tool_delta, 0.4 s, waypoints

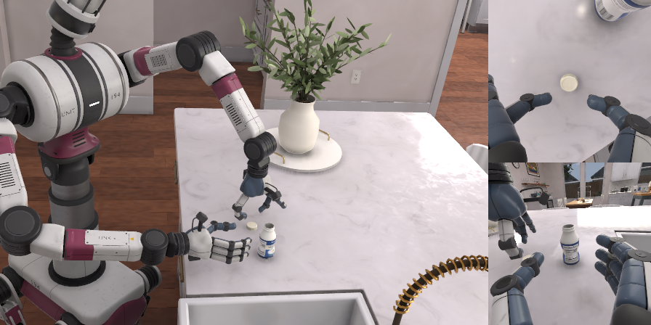R 60 947 1225, 92 9 39, 39 0 -92, 77, tips 0 -48 145, 23 47 146, 0 47 146, -23 47 146. L 107 986 1388, 0 100 0, -79 0 -61, 47, tips 0 33 129, 23 -103 129, 0 -32 130, -23 -103 129. Camera 1032, 4 50 86, 100 -8 0

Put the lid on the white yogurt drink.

R482499533500500500490t500505500i500493500m500493500r500493500 L502498531500500500501t500500499i500500500m500499500r500500500
